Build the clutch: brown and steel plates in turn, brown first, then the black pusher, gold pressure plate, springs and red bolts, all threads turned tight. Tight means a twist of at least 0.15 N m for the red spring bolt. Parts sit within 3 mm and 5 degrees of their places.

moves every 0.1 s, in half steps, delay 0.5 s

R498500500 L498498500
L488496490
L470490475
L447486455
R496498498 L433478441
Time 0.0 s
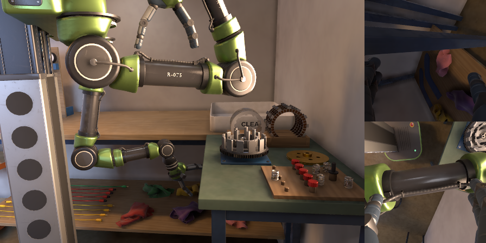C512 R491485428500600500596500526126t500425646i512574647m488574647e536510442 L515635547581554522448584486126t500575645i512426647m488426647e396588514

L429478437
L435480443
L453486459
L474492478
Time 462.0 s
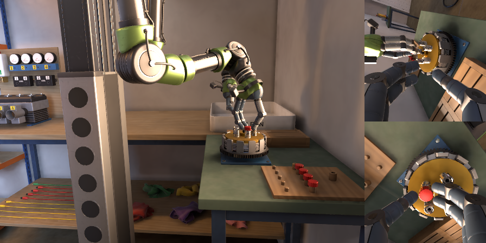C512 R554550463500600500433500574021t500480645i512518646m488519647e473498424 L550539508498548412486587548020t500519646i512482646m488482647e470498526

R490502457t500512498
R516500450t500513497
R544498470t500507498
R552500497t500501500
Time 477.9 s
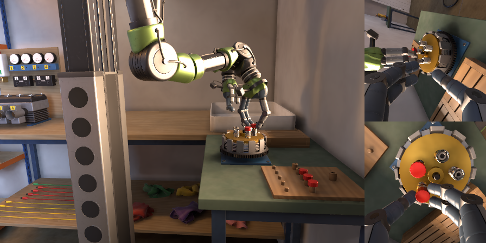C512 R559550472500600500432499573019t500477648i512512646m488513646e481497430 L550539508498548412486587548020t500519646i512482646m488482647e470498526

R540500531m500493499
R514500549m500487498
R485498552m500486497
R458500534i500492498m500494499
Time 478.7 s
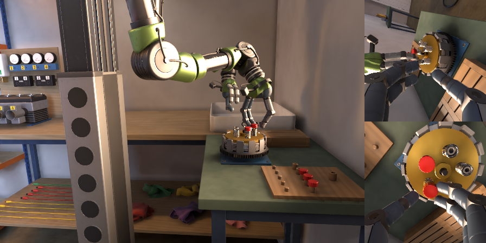C512 R563550471499600500431499573023t500481645i512523648m488519647e482496431 L549539508498548412486587548020t500519646i512482646m488482647e470498526

R542498468t500507498m500501500
R554500499t500501500
R543500533m500493498
R517502552m500486497
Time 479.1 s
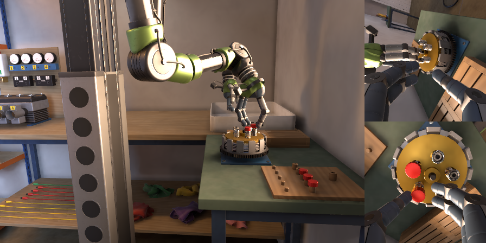C512 R557550471500600500431500573027t500474647i512518646m488517646e479497429 L550539508498548412486587548020t500519646i512482646m488482647e470498525

R485498552m500485496
R458500534i500493498m500494499
R447498497m500501500
R455498466t500501500i500499500m500503501
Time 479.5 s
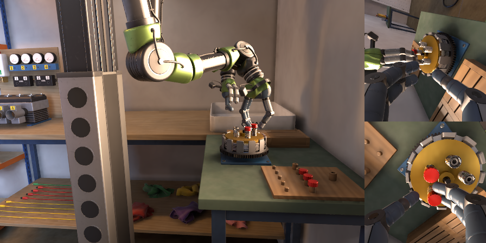C512 R562550467499600501431499573025t500482645i512520647m488530649e480497428 L549538508498548412486587548020t500519646i512482646m488482647e470498526

R478502442
R509502444t500511498
R543498470
R555500501t500501500
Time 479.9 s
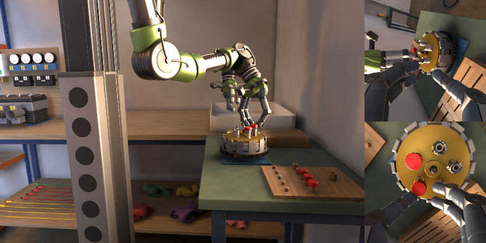C512 R560550474500600500432500573023t500477646i512518647m488515646e482496432 L550539508498548412486587548020t500519646i512482646m488482647e470498526

R543500533m500493499
R517500550m500487497
R487498552t500499500i500497499m500486497
R458500534i500493498m500495499
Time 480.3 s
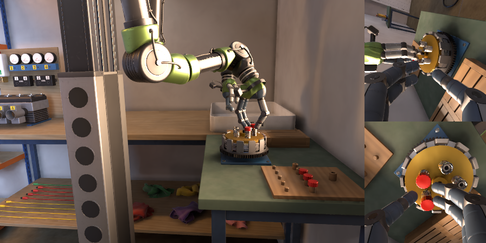C512 R558550466500600501431499573022t500481645i512518647m488522647e477498427 L549538508498548412486587548020t500519646i512482646m488482647e470498525

R447500497m500500501
R455498466i500499500m500502501
R478502442t500507498m500502500
R509500444t500511498
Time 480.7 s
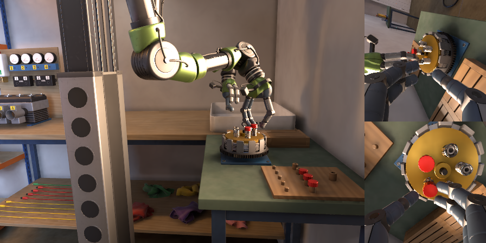C512 R563550472499600500431499573022t500481646i512523648m488519647e482496431 L549539508498548412486587548020t500519646i512482646m488482647e470498526

R542498468m500501500
R554500499t500501500
R543502533t500499500m500493499
R517502550m500486497
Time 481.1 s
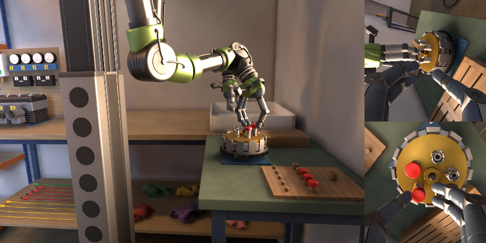C512 R557550471500600500431500573027t500473647i512518646m488517647e479497429 L550539508498548412486587548020t500519646i512482646m488482647e470498525

R487498552t500499500m500486496
R458500534i500493498m500495498
R447498497m500500501
R455498466i500499500m500502501
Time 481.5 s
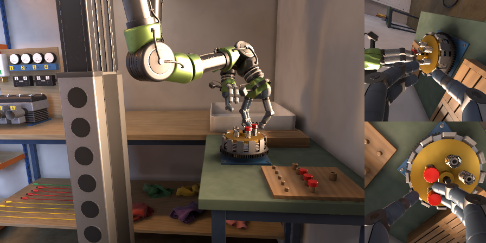C512 R561549466499600501431499573025t500482645i512519647m488530649e480497428 L549538508498548412486587548020t500519646i512482646m488482647e470498526

R478502442m500502501
R507500447t500511498
R524498481
R522500517t500501500
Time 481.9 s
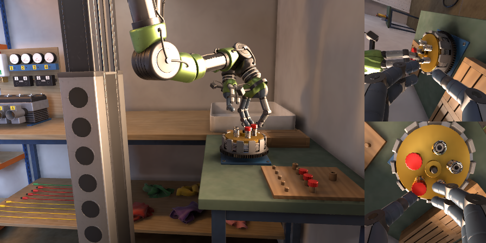C512 R560550474500600500432500573023t500477646i512518646m488516645e482496432 L550539508498548412486587548020t500519646i512482646m488482647e470498526

R514500528498500500500
R507500519m500494499
Rt500499500m500497499
Rm500499500
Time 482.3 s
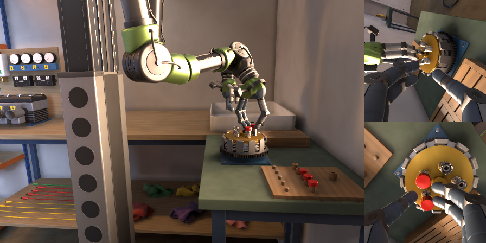C512 R558550466500600501432499573021t500481645i512518647m488521647e477498427 L549538508498548412486587548020t500519646i512482646m488482647e470498525

hold
Rm500501500
hold
R495500511
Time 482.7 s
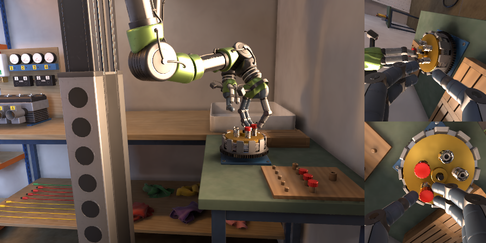C512 R560550470499600500432500573020t500481646i512518647m488518647e480497430 L550539508498548412486587548020t500519646i512482646m488482647e470498526

R486498528
R475498525
R467498496
R477500467t500508498
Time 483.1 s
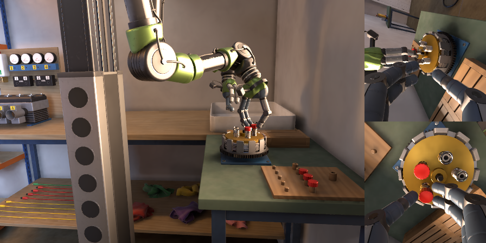C512 R560550470500600500432500573020t500481645i512518647m488518647e480497430 L549539508498548412486587548020t500519646i512482646m488482647e470498526

R499502448t500512498
R531498458t500510498
R552500483t500503499
R548500516t500499500
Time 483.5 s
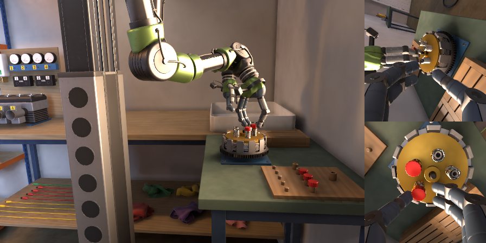C512 R558549473500600500432500573029t500472647i512518647m488519647e480497430 L550539508498548412486587548020t500519646i512482646m488482647e470498526

R530502545m500489498
R499500553m500485497
R472500548t500499500m500489497
R450500517i500494498m500498499
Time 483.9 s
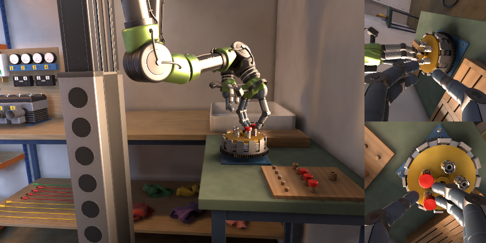C512 R559549466499600500431500573022t500483645i512519647m488525648e478498427 L549538508498548412486587548020t500519646i512482646m488482647e470498526

R447498481i500498499m500502500
R466500452m500503501
R492502439t500510498i500501500
R526500454t500510498
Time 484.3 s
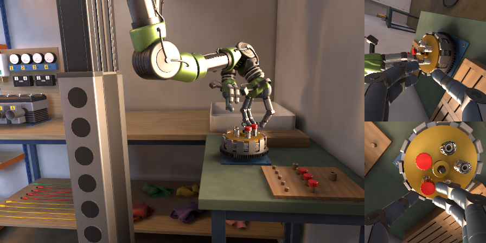C512 R563550473500600500431500573021t500481645i512521647m488518646e483496432 L549539508498548412486587548020t500519646i512482646m488482647e470498526

R552498483t500503499
R551500518t500499500
R534500546m500490498
R499500553i500498500m500485497
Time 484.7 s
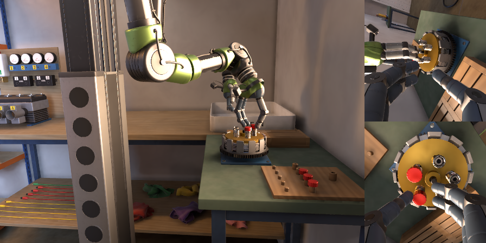C512 R557550470500600500431500573024t500476646i512518646m488518646e478497428 L550539508498548412486587548020t500519646i512482646m488482647e470498526

R470500546i500493499m500490498
R447500515i500493499m500498500
R447498479i500498500m500501501
R466500452m500502501
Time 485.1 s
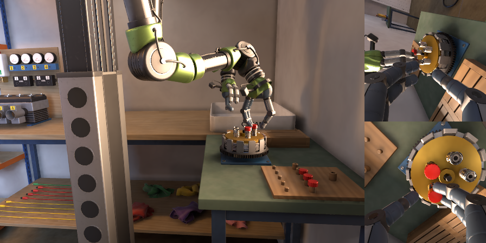C512 R562550468498600499431499573027t500481645i512522647m488528648e481497429 L549538508498548412486587548020t500519646i512482646m488482647e470498526

R494502440t500510498i500501500m500502500
R529498456t500510498
R552498483t500503500
R551500518
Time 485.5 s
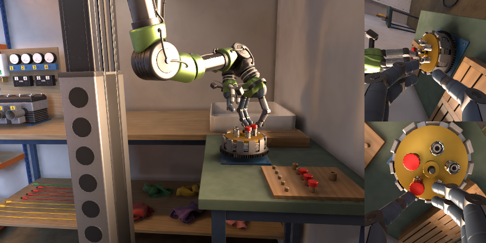C512 R560549474501600500431500573026t500474647i512518647m488516646e482497431 L550539508498548412486587548020t500519646i512482646m488482647e470498526

R532500544t500499500m500489498
R499500553t500499500m500485497
R470498546i500493499m500489498
R450500517i500494498m500498499
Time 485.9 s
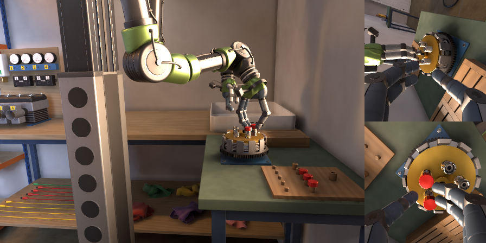C512 R559550466500600500431500573024t500482645i512520647m488525648e478498427 L549538508498548412486587548020t500519646i512482646m488482647e470498525

R447498479i500498499m500502500
R466500452m500503501
R494502438t500510498i500501501
R529500456t500510498
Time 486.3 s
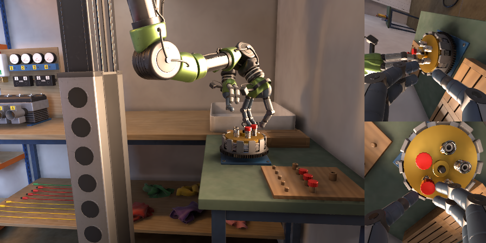C512 R563550473499600500431500573021t500481645i512521647m488518646e483496432 L549539508498548412486587548020t500519646i512482646m488482647e470498526

R553500485t500503499
R551500518t500499500
R532500544i500498499m500489497
R499500551m500485496
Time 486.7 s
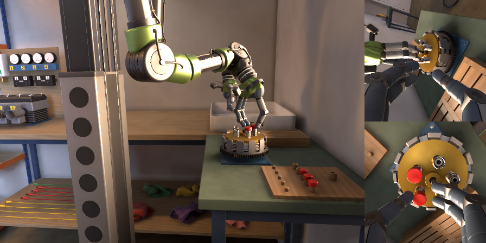C512 R557550470500600500431500573024t500476646i512518646m488518646e478497428 L550539508498548412486587548020t500519646i512482646m488482647e470498525

R470498546i500493498m500490497
R450500517i500493498m500498500
R447498481i500498500m500502501
R466500452t500504499
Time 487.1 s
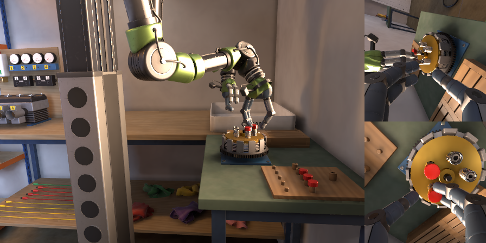C512 R562550468498600499431499573027t500481645i512522648m488528649e481497429 L549538508498548412486587548020t500519646i512482646m488482647e470498526

R494502438t500510498
R519498461t500510498
R524498501t500503499
R517500526
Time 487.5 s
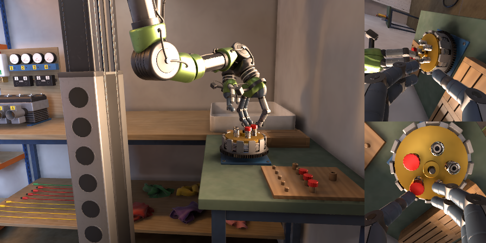C512 R560549474501600500431500573026t500474647i512518646m488516646e482497431 L550539508498548412486587548020t500519646i512482646m488482647e470498526

Rt500499501m500495499
R504500512t500499501m500495499
Rm500499500
hold
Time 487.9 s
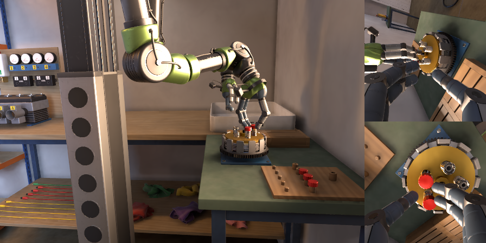C512 R558549466500600500431500573022t500482645i512519647m488522647e477498427 L549538508498548412486587548020t500519646i512482646m488482647e470498525

hold
hold
R488500520
R478500533
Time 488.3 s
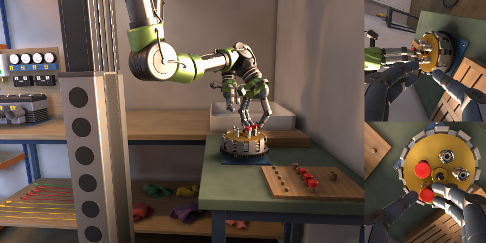C512 R560550470499600500432500573020t500481646i512518647m488518647e480497430 L550539508498548412486587548020t500519646i512482646m488482647e470498526

R470500514
R469500482t500505498
R490502455t500511497
R516500450t500512497
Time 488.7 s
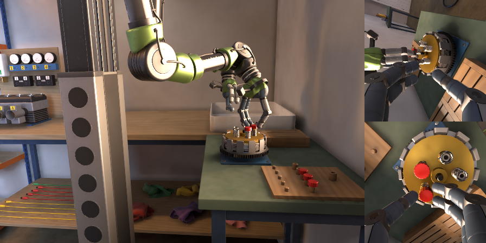C512 R560550470500600500432500573020t500481646i512518647m488518647e480497430 L549539508498548412486587548020t500519646i512482646m488482647e470498526

R544498470
R552500499t500501500
R540500531t500498501
R514502549m500487497
